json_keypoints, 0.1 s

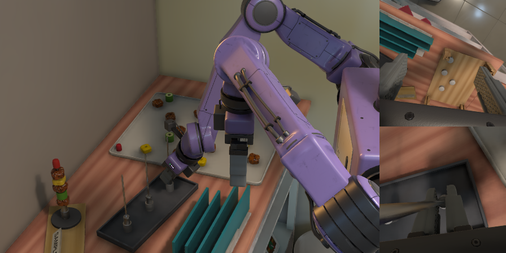R 542 -217 55, 46 -30 -84, -55 -84 0, 14. L 341 165 402, 0 0 -100, 0 100 0, 94. Base. Camera 313 1070 1089, 11 -82 -56, -99 -11 -3
{"right": {"points": [487.2, -180.9, 155.4, 551.7, -202.3, 55.0, 533.0, -231.0, 55.0]}, "left": {"points": [341.5, 164.9, 522.3, 341.4, 221.9, 402.3, 341.6, 107.9, 402.3]}, "base": [0.0, 0.0, 0.000]}

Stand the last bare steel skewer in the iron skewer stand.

{"right": {"points": [488.2, -180.8, 154.7, 561.2, -188.0, 53.8, 523.9, -245.2, 54.0]}, "left": {"points": [341.9, 164.7, 522.3, 341.8, 221.7, 402.3, 341.9, 107.7, 402.3]}, "base": [-0.1, 0.0, 0.000]}
